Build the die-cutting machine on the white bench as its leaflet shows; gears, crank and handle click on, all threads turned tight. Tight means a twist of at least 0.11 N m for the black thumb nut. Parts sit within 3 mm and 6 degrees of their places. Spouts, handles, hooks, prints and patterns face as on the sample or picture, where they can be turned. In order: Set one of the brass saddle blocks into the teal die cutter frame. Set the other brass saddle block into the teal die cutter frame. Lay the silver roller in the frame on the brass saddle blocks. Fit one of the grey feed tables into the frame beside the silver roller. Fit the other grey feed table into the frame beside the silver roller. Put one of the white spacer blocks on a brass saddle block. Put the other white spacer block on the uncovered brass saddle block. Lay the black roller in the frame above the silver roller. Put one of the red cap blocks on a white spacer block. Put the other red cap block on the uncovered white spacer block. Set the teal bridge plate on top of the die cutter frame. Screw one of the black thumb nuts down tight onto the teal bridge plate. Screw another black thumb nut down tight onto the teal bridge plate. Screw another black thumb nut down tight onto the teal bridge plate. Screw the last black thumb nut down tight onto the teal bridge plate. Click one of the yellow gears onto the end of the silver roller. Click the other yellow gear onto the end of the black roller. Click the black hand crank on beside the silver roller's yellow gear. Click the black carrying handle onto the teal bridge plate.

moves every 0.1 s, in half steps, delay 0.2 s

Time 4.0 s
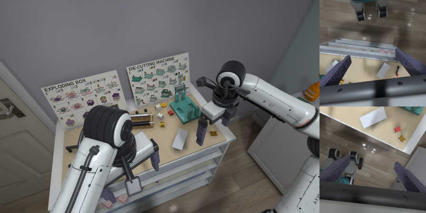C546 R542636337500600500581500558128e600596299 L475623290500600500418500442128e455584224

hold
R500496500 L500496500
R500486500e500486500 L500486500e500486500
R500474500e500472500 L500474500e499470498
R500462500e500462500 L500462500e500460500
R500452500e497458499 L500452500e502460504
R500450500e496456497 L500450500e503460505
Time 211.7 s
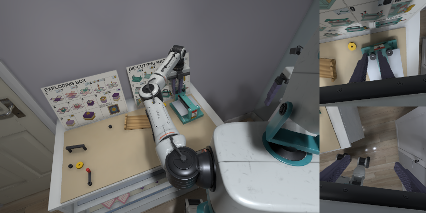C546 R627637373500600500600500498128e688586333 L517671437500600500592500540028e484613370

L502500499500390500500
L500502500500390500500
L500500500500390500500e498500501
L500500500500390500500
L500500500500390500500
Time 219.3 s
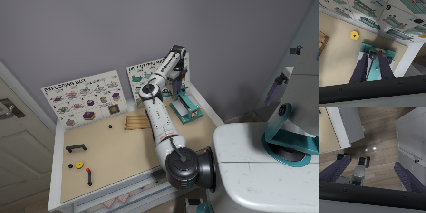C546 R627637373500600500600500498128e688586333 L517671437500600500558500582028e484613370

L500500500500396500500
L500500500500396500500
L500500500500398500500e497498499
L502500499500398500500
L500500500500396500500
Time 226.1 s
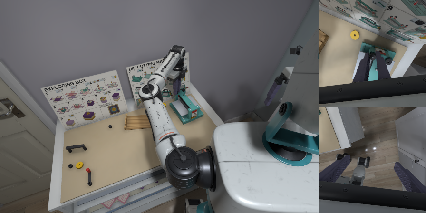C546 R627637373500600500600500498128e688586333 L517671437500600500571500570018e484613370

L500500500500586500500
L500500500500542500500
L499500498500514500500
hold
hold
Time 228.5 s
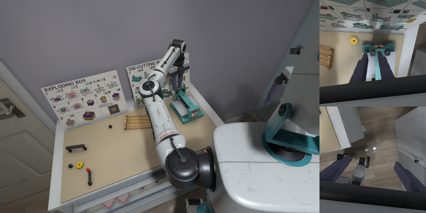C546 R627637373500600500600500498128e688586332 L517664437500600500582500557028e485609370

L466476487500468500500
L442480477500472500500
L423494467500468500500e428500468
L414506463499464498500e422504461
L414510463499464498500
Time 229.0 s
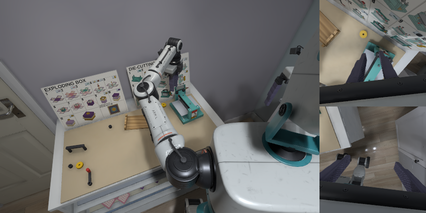C546 R627637373500600500600500498128e688586332 L510660434500600501547500588037e478609367

L415512462498466501500
L414516463498466501500
L415518464499464498500
L415520464499464498500
L416520464498466501500
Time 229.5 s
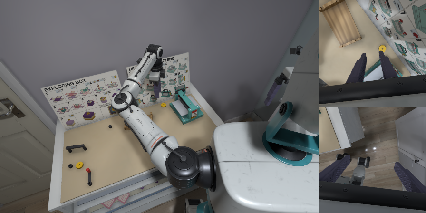C546 R627637373500600500600500498128e688585332 L486663424500600501515500599037e458612356

L416522464498466501500
L416522464500464500500
L415522464500464500500
L416522466498466501500e470500453
L417524465498466501500e473498455
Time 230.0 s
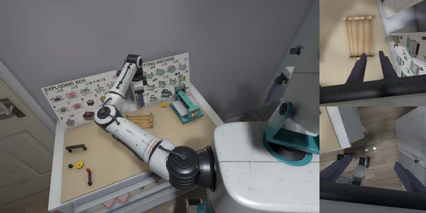C546 R627637373500600500600500498128e688585332 L462668414500600500481500598037e446615342

L417524465500464500500
L416524464500464500500
L416526464500464500500
L416526464500466500500
L417526465500466500500
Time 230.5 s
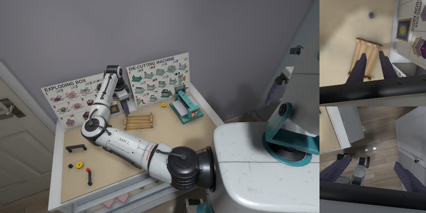C546 R627637373500600500600500498128e688586332 L439675405500600500450500586037e438616330

L421524468501466502500
L436520474499472503500
L453514480498480501500
L476508490500490500500
hold
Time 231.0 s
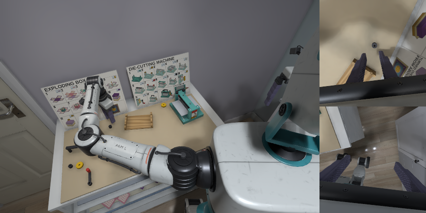C546 R627637373500600500600500498128e688586332 L418682396500600500425500567037e435617323

L500500500
hold
L500504500
L501520502
L502538504
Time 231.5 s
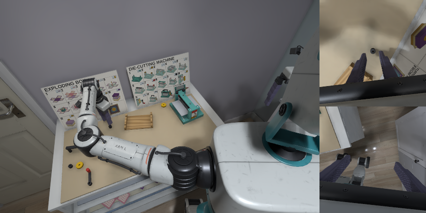C546 R627637373500600500600500498128e688586332 L415683395500600500423500563037e435617322

L501546502
L501546502
L500538500
L500526500
L500512500
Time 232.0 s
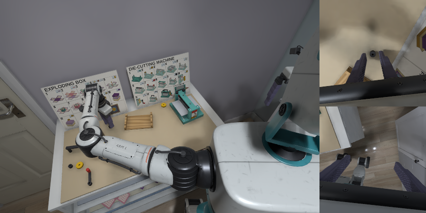C546 R627637373500600500600500498128e688586332 L415692395500600500423500563037e435619323

hold
hold
L500500500500500500463
hold
hold
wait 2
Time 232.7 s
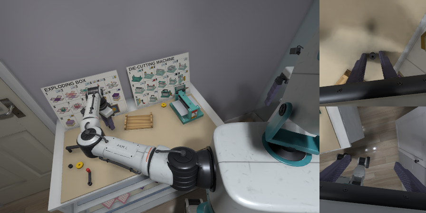C546 R627637373500600500600500498128e688586332 L415696395500600500423500563037e436620323

hold
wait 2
L504472500500496500500
L516446500500492500500
L545436503500486500500
L575438507498480501500
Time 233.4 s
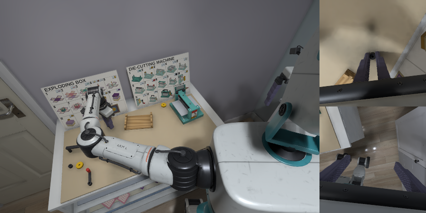C546 R627637374500600500600500498128e688586332 L415694395500600500422500562017e435620323

L592446509498476501500e498484501
L599454510499474498500
L602460511499474498500
L603464510499474498500
L604466512499476498500
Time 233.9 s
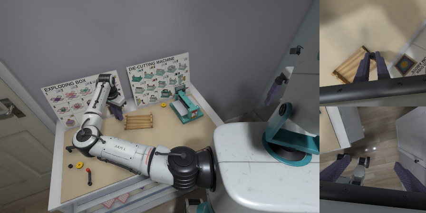C546 R627637373500600500600500498128e688586332 L435678397499600500411499546017e435616322

L604470512499476498500
L606472511499474498500e517494539
L605474509499474498500e519488544
L606474511499474498500e526492547
L606476511499474498500
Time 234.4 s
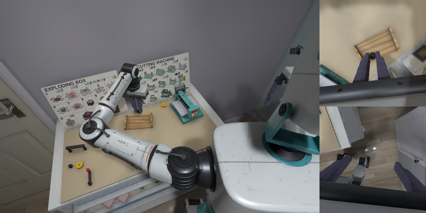C546 R627637373500600500600500498128e688586332 L463669400499600500403499524017e438615330

L606478511502476499500
L606482511500476500500
L606484511499474498500
L607484512499474498500
L607486512502474499500e557490555
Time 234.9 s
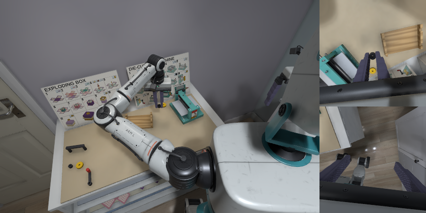C546 R627637373500600500600500498128e688586332 L493662402499600500400499501017e448613345

L609488511502474499500e559476550
L608494510499476498500e564468547
L608498510499476498500
L606508511502474499500
L598520513502476499500
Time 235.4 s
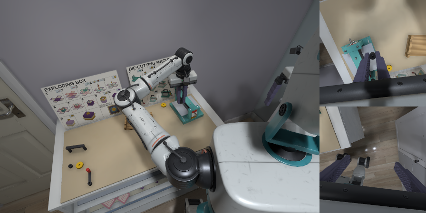C546 R627637373500600500600500498128e688586332 L522659405499600499403499477017e465608360

L566536508502482499500
L531544503502490499500
L510530501501496497500
hold
L500500500500500500500
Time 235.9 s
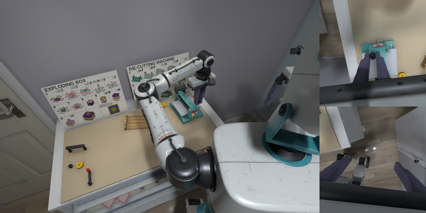C546 R627637373500600500600500498128e688586332 L543666407499600500409499459017e480611368

hold
hold
L498506501
L497514499
L497516499
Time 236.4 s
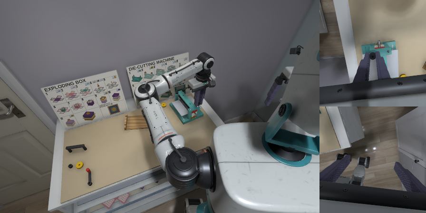C546 R627637373500600500600500498128e688586332 L544667407500600500409500459017e480611368

L498514501
L500510500
L500504500501500502500
hold
hold
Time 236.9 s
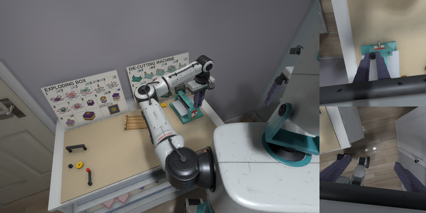C546 R627637373500600500600500498128e688586332 L543671407500600500409500459017e480613368

L500500500500544500500e500492500
L500500500501590502500
L498500501501606502500
L498500501500606500500
L497500499500608500500
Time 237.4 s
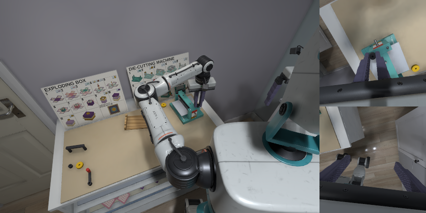C546 R627637373500600500600500498128e688585332 L544671407500600500400500501017e480612368

Re500502500 L497500499501608502500e497496499
L497500499501608502500
L498500501500608500500
L496500502500608500500
L496500502501606502500e496496497
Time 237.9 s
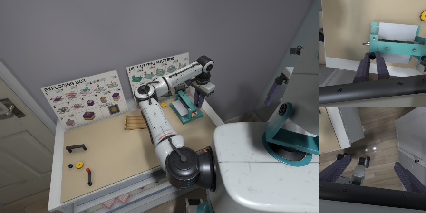C546 R627637373500600500600500498128e688586332 L544671407500600500448500586017e479613368

L496500502501606502500
L496500502500608500500
L495500503500608500500
L495500503501606502500e500496500
L496500505501606502500
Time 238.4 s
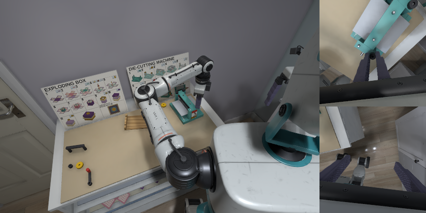C546 R627637373500600500600500498128e688586332 L544671406501600500546500589017e479613368

L496500505500608500500
L497500504500608500500
Re500502500 L497500504501606502500e500494500
L498500505501608502500
L498500505500608500500
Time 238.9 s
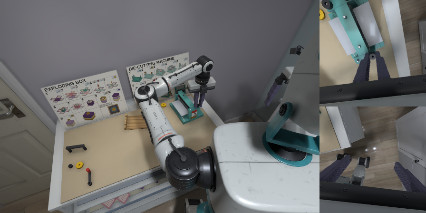C546 R627637373500600500600500498128e688586332 L544671406500600499600500508017e480614368

L498500505500606500500
L498500505502600499511e500496500
L500500504502564499500
hold
hold
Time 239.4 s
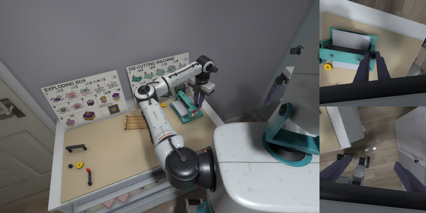C546 R627637373500600500600500498128e688586332 L543671406500600499564499423017e480613368

hold
hold
hold
hold
L500500500500454500500
L500500500500408500500
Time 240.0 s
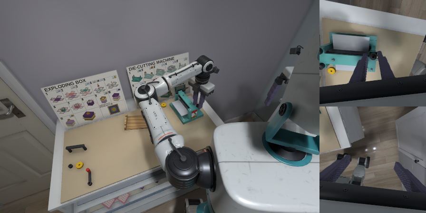C546 R627637373500600500600500498128e688586333 L543671407500600500561500421028e480613368

L500500500500392500500e503498501
L500498500500390500500
L500498500500388500500
L500500500500390500500e500498500
L500502500500390500500
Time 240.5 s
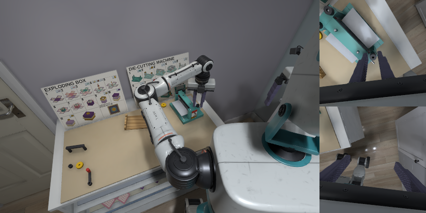C546 R627637373500600500600500498128e688586332 L543670407500600500600500495028e480613368

L500500500500390500500
L500500500500390500500e500498500
L500500500500390500500
L500500500500390500500
L500502500500390500500e503498501
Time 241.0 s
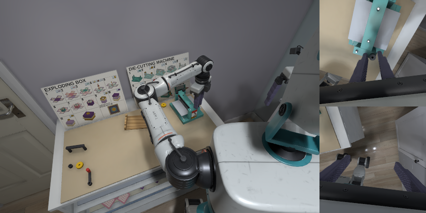C546 R627637373500600500600500498128e688586332 L543671407500600500555500583028e479613368

L500500500500390500500
L500498500500390500500
L500500500500390500500
L500502500499388498500e500496500
L500500500499388498500
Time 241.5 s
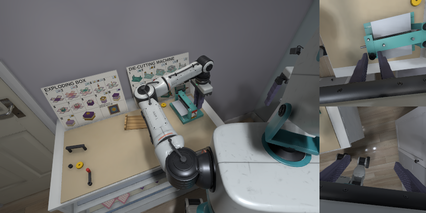C546 R627637373500600500600500498128e688586332 L543671407500600501456499590028e479613368

L498498501500390500500
L499500498498390501500
L500500500500390500500e500498500
L500500500500390500500
L500500500500390500500
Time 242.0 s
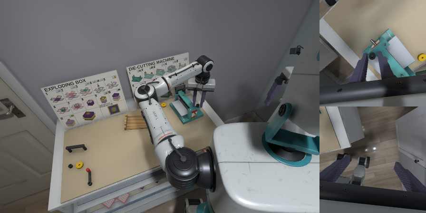C546 R627637373500600500600500498128e688586332 L543671407500600500400500507028e480613368

L500502500500390500500e503500501
L500500500500390500500
L500498500500390500500
L500500500500390500500e496496497
L500500500500390500500
